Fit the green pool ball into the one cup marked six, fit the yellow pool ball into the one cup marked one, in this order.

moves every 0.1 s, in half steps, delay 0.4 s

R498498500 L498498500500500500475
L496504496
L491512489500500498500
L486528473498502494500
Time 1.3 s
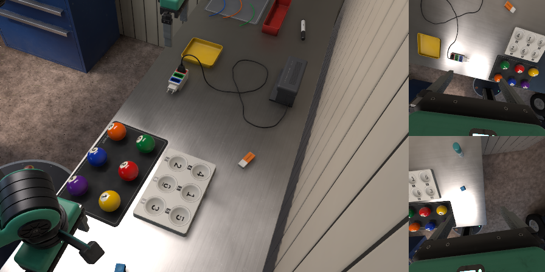C553 R449670304499600500470500405110e364627268 L491655453500600500469500405110e436613528

L478546456495502488500
L471562442495502484500
L467572434493502483500
L466576430492504479500e515516485
L466576432492504477500
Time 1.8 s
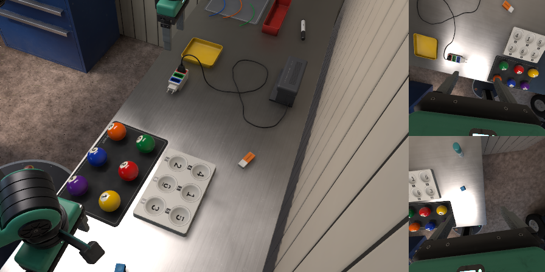C553 R449670304499600500470500405110e364627268 L489661448504600499469500405085e437615528

L466574432490504477500
L466576432490504477500
R498498502 L468578432490504477500
L469578434490504477500
L469580440490504479500
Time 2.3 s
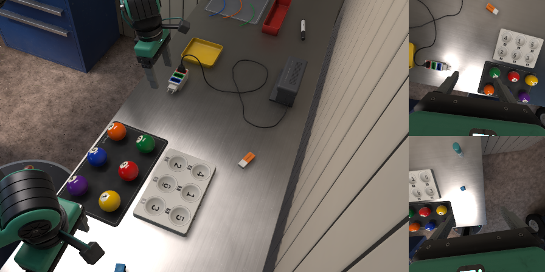C553 R449670304499600500470500405110e364627268 L480681430523597492466500406085e441620524

L474580448492504481500e528536452
L479570462495502484500
L486560475495502488500
L491546489
L496530496498502496500
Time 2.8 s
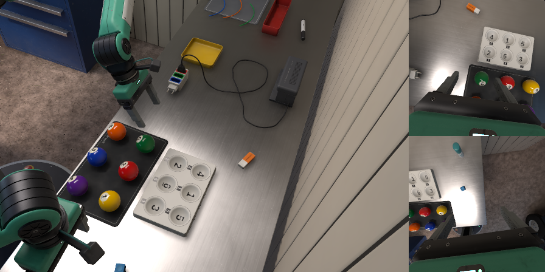C553 R449670304499600500470500405110e364627268 L473702413541590484463500407085e448628513

L498514500
hold
hold
hold
hold
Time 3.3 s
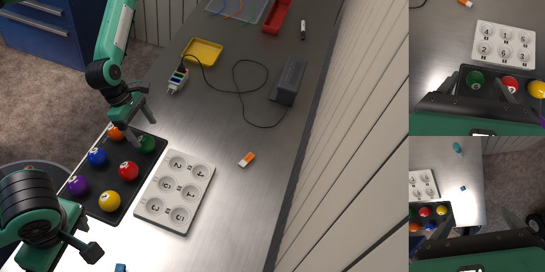C553 R449670304499600500470500405110e364627268 L471714410546587481462500408085e451635508

hold
L498496502
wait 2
L498500502
L498510502
L498524502
L498540500
L500548500
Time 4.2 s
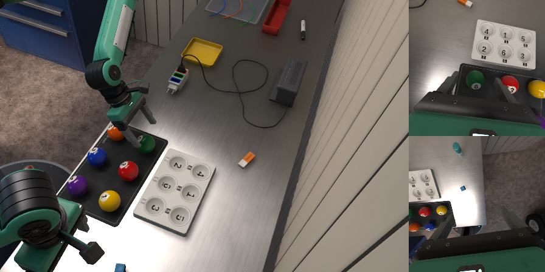C553 R449670304499600500470500405110e364627268 L471713410546587481462500408085e451635509

L500544502
L498534502
L498522500
L498514500
hold
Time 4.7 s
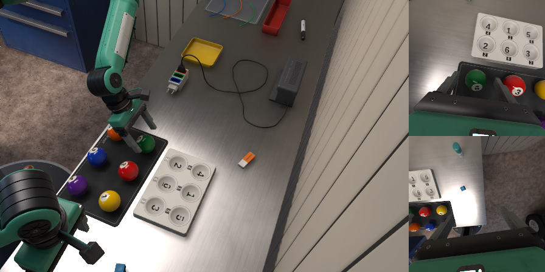C553 R449670304499600500470500405110e364627268 L471722410546587481462500408085e451641507

hold
L498498502500500500460
L498498502500500500460
L500498502500500500460
L500498502500500500460
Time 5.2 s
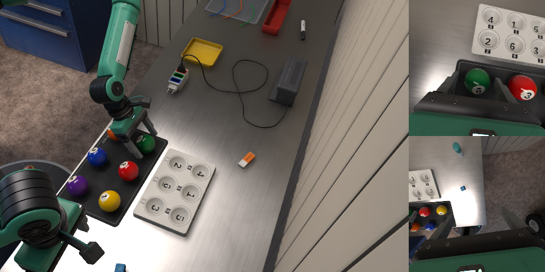C553 R449670304499600500470500405110e364627268 L471727410546587481462500408085e452643506

L500496502500500500490
L498486500500500498490e502490496
Re502498502 L498472500500500498490e502480496
L498448498
L502430494
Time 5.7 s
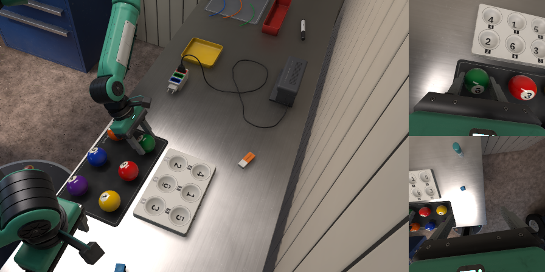C553 R449670304499600500470500405110e364627268 L471727410546587481462500408055e452643507

L509426481
L517438466
L530460445
L541476431
L546490418
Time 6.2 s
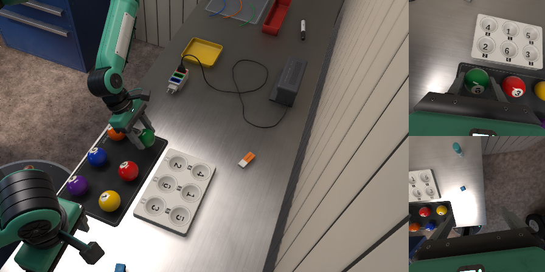C553 R449670304499600500470500405110e364627268 L472716409546586481462500408055e451635506

L547496412
L542508420
L537518433
L525530456
L514538475
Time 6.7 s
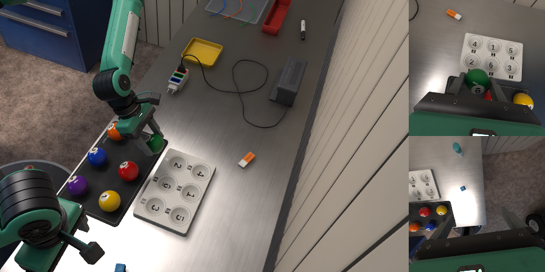C553 R449671304499600500470500405110e364627268 L482708391546587481462500408055e455633489

L505532492e502520476
Re506506502 L500522500e499512486
L500508504
hold
hold
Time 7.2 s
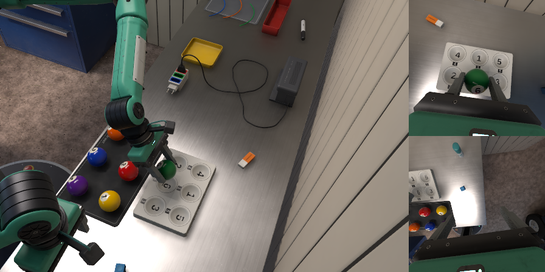C553 R449671304499600500470500405110e363626268 L489716377546587481462500408055e457639476

hold
hold
hold
L496510500
L496524500
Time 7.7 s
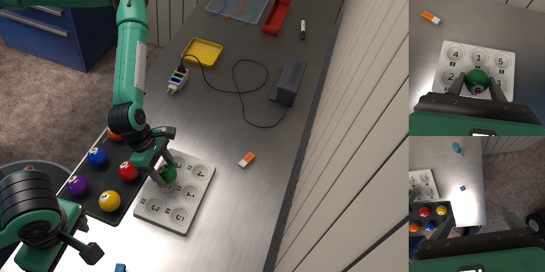C553 R449670304499600500470500405110e364627268 L489718377546587481462500408055e457639476

L496532500
L498530500
L498522500
L498512502
L498506502
L498504502500500500520
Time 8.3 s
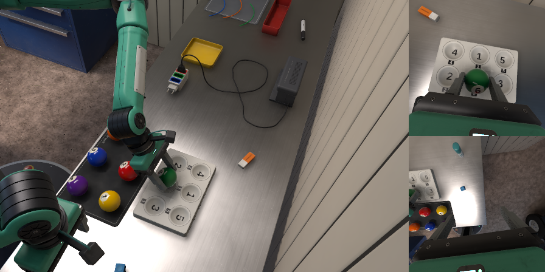C553 R449671304499600500470500405110e364627268 L489723377546587481462500408055e457643475

hold
hold
hold
L498496502
L498486504
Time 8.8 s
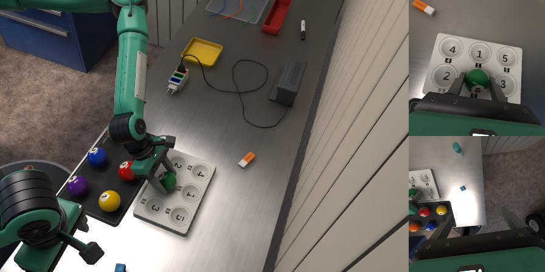C553 R449670304499600500470500405110e364627268 L489727377546587481462500408070e457644474

L498470502
L496448500
L492432499
L479428494
L463442485500500500509
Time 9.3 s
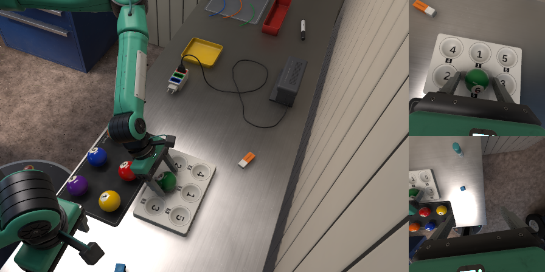C553 R449671304499600500470500405110e364627268 L489724377546587481462500408075e457643475

L442460477
L427476468
L413490463
L406498459
L407502461
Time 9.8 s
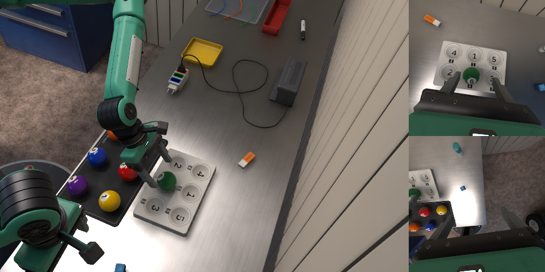C553 R449670304499600500470500405110e364627268 L482709374546587481462500408084e456634474

L415506463
L434514473e492506448
L452522482
L473522492
L490518499
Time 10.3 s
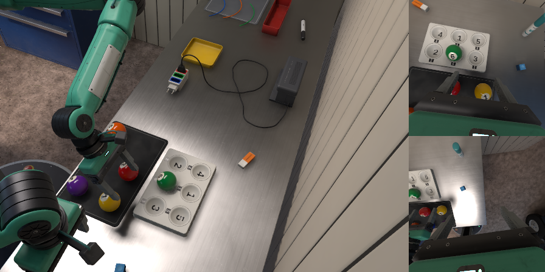C553 R449671304499600500470500405110e364627268 L459709363547586481462500408084e455634461

hold
hold
L498498502
hold
L498500502
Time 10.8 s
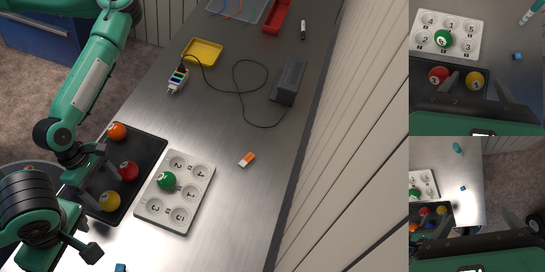C553 R449670304499600500470500405110e364628268 L452714360546587481462500408084e454636455

L500510502
L498522504
L498536504
L496544504
L498542504
L498532502
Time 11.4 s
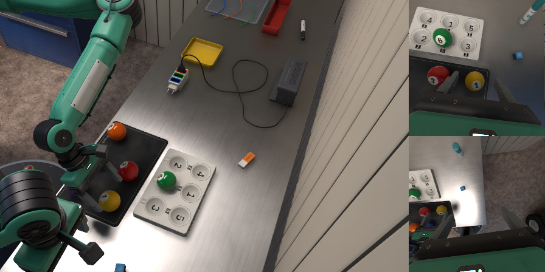C553 R449670304499600500470500405110e364628268 L452716360546587481462500408084e454638455

L498522502
L496512502
hold
L498500502
L500498502500500500460
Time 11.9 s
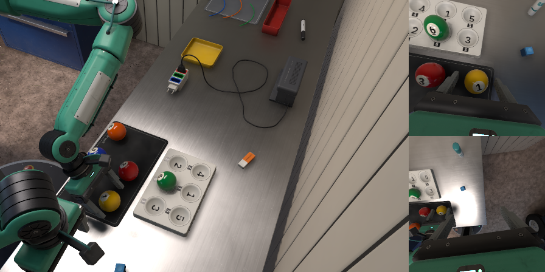C553 R449671304499600500470500405110e364628268 L452726361546587481462500408084e454644454

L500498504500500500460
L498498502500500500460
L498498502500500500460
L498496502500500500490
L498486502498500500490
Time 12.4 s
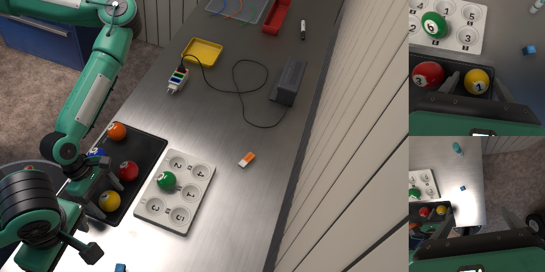C553 R449670304499600500470500405110e364628268 L452727361546587481462500408059e454644453

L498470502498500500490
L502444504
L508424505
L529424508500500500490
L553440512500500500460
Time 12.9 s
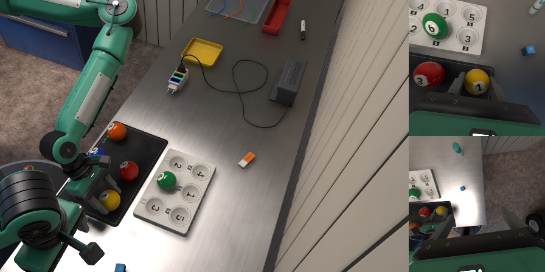C553 R449671304499600500470500405110e364628268 L452724361546587481462500408055e454643454

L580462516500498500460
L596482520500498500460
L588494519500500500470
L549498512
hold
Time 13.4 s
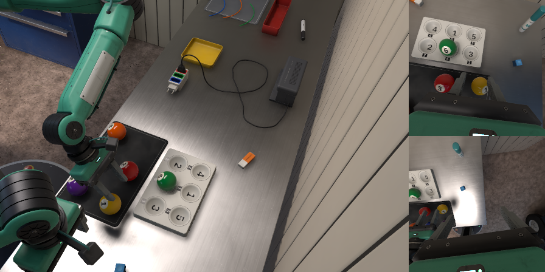C553 R448670304499600500470500405110e364628268 L463709362546587481462500407029e455633461

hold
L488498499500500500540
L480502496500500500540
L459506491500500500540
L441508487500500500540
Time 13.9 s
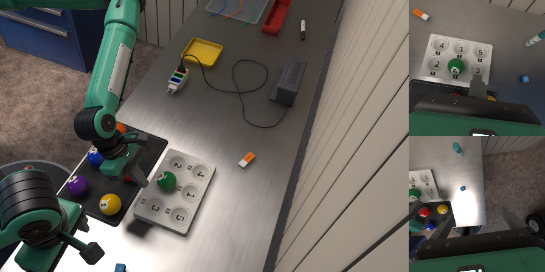C553 R449670304499600500470500405110e364628268 L474708364546587481462500408000e456634465

L430510482500500500540
L432512481500500498524
L441512485
L455512490
L471512494
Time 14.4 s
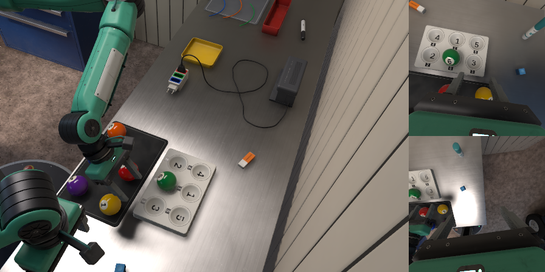C553 R449670304499600500470500405110e364628268 L463710361546587481462500407080e455634460

L486508499
L492504501
hold
hold
hold
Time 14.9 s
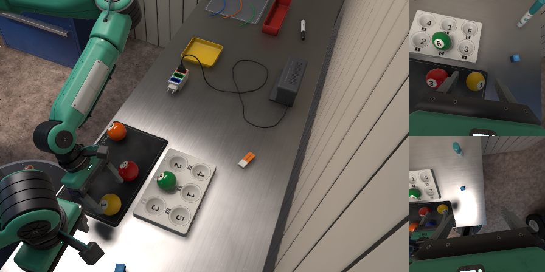C553 R449671304499600500470500405110e364628268 L453713358547586481462500408085e454637453

L500510502
L500524502
L500538502
L498544504
L498540504
L498532504
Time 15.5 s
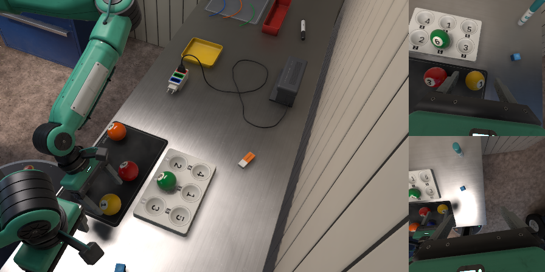C553 R449670304499600500470500405110e364628268 L453716358547586481462500408085e454638453

L500520502
L500512502
hold
hold
L498498502500500500460
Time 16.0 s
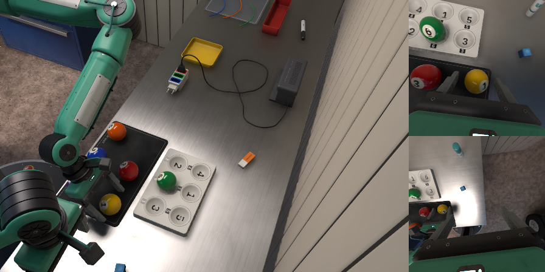C553 R449671304499600500470500405110e364628268 L453726358547586481462500408085e454644452

L498498502500500500460
L498498502500500500460
L498498504500500500460
L498496502500500500490
L498486502500500500490
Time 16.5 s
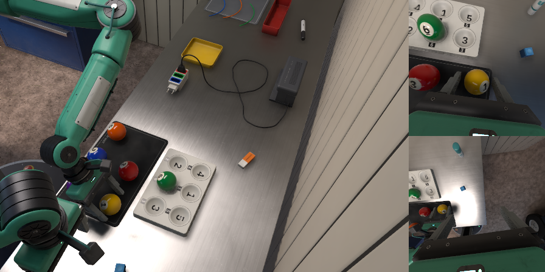C553 R449670304499600500470500405110e364628268 L453727358547586481462500408056e454645451

L498470502498500500490
L502444504
L510424505
L529422510
L549438514
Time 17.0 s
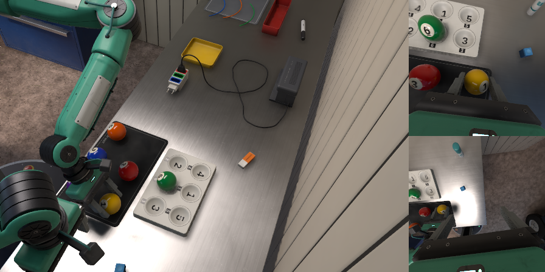C553 R449671304499600500470500405110e364628268 L453723358546587481462500408055e454643452

L576462520
L594482525
L605494528
L607496528
L605496528
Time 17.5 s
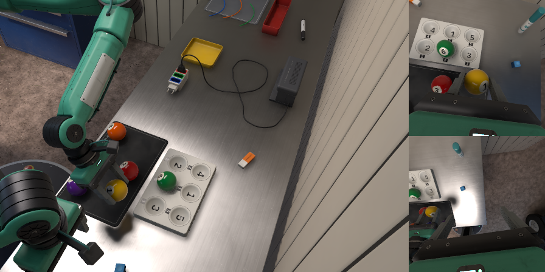C553 R448670304499600500470500405110e364628268 L463709360546587481462500408055e455634459

L605498528
L598506526
L588516523
L562530519
L533538511
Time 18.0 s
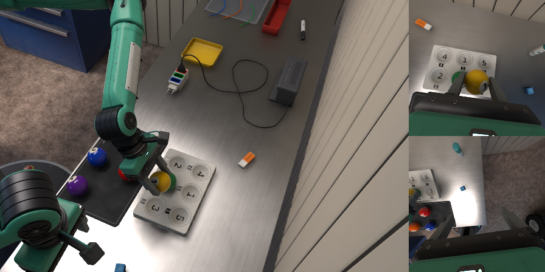C553 R449670304499600500470500405110e364628268 L491708367546587481462500408055e456636468

L512534505
L502522502
L496510502
hold
hold
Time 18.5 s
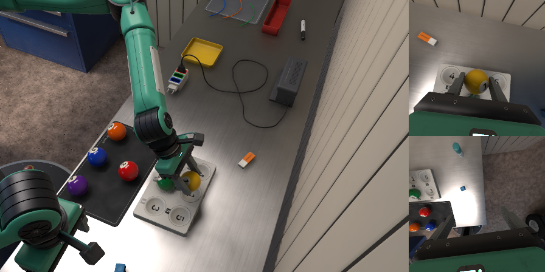C553 R449671304499600500470500405110e364628268 L506716370546587481462499408055e456642468

hold
L500508502
L502522502
L502530500
L500528500
L498520502
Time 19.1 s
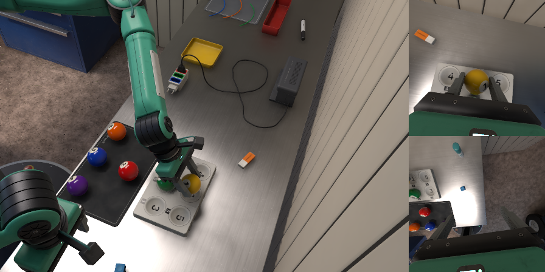C553 R449670304499600500470500405110e364628268 L506719370546587481462499408055e456643467

L496512502
L496504502
L498502502502500500520
hold
L498500502500500500500
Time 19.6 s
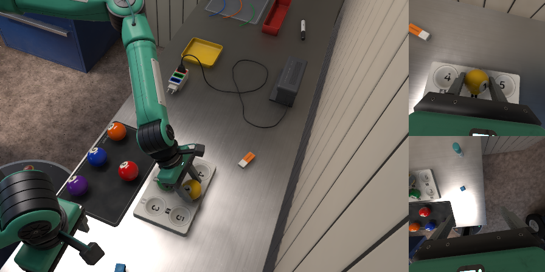C553 R449671304499600500470500405110e364628268 L507726370546587481462499407055e456647466

hold
L498496502
L498486502
L498474502
L496454504
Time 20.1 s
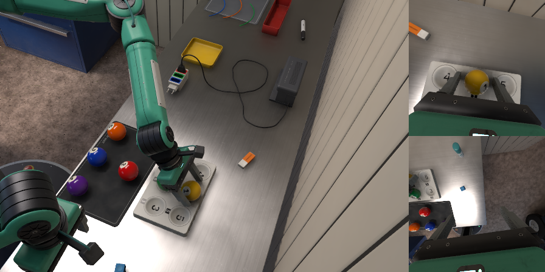C553 R449670304499600500470500405110e364628268 L507726370546587481462500407075e456648466

L494434504500500500534
L491418509
L485414513
L477418518
L473428518
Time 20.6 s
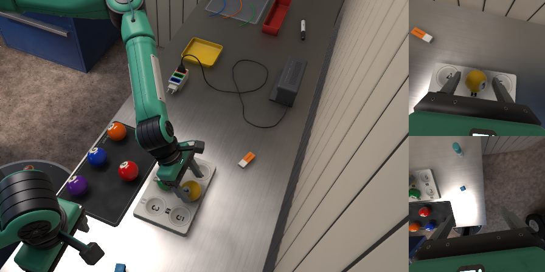C553 R449671304499600500470500405110e364628268 L506717370546587481462500408086e456643467

L474440520
L477456518
L483472513
L489482509
L492490505
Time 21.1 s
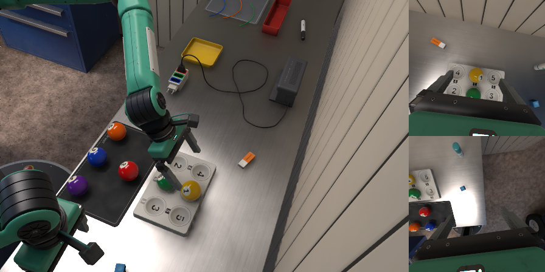C553 R449670304499600500470500405110e364628268 L501698374546587481462500408109e456631474

hold
hold
hold
hold
hold
